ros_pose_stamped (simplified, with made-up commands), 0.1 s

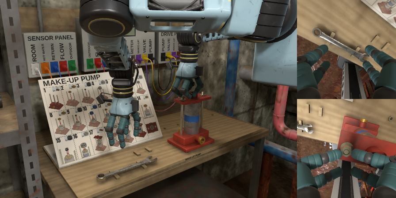R 370 -6 202, 0 1 -100, 1 -100 -1, 13, tips 19 -14 109, 19 15 109, -19 15 109, -19 -15 109. L 438 238 122, 1 -1 -100, 29 -96 1, 68, tips 18 43 131, 19 -42 131, -19 -42 131, -19 42 131. Base. Camera -110 757 464, 63 -73 -28, -76 -65 0
right_pose: {position: {x: 0.3703, y: -0.0058, z: 0.2019}, orientation: {x: -1.000, y: -0.003, z: -0.001, w: 0.004}}
right_gripper: {position: 0.0130}
right_thumb: {thumb_x: 0.0185, thumb_y: -0.0143, thumb_z: 0.1086}
right_index: {index_x: 0.0186, index_y: 0.0150, index_z: 0.1087}
right_middle: {middle_x: -0.0186, middle_y: 0.0148, middle_z: 0.1087}
right_ring: {ring_x: -0.0186, ring_y: -0.0145, ring_z: 0.1085}
left_pose: {position: {x: 0.4384, y: 0.2383, z: 0.1222}, orientation: {x: 0.990, y: 0.144, z: 0.002, w: 0.004}}
left_gripper: {position: 0.0684}
left_thumb: {thumb_x: 0.0180, thumb_y: 0.0426, thumb_z: 0.1313}
left_index: {index_x: 0.0186, index_y: -0.0420, index_z: 0.1308}
left_middle: {middle_x: -0.0186, middle_y: -0.0420, middle_z: 0.1308}
left_ring: {ring_x: -0.0186, ring_y: 0.0423, ring_z: 0.1309}
base: {forward: 0.0000, left: 0.0000, turn_left: 0.000}

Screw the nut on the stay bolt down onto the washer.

right_pose: {position: {x: 0.3703, y: -0.0064, z: 0.2014}, orientation: {x: -1.000, y: -0.024, z: -0.001, w: 0.004}}
right_gripper: {position: 0.0129}
right_thumb: {thumb_x: 0.0185, thumb_y: -0.0142, thumb_z: 0.1087}
right_index: {index_x: 0.0186, index_y: 0.0150, index_z: 0.1086}
right_middle: {middle_x: -0.0186, middle_y: 0.0150, middle_z: 0.1082}
right_ring: {ring_x: -0.0186, ring_y: -0.0150, ring_z: 0.1087}
left_pose: {position: {x: 0.4386, y: 0.2386, z: 0.1220}, orientation: {x: 0.990, y: 0.144, z: 0.002, w: 0.003}}
left_gripper: {position: 0.0681}
left_thumb: {thumb_x: 0.0181, thumb_y: 0.0423, thumb_z: 0.1309}
left_index: {index_x: 0.0186, index_y: -0.0424, index_z: 0.1308}
base: {forward: -0.0001, left: 0.0000, turn_left: 0.000}
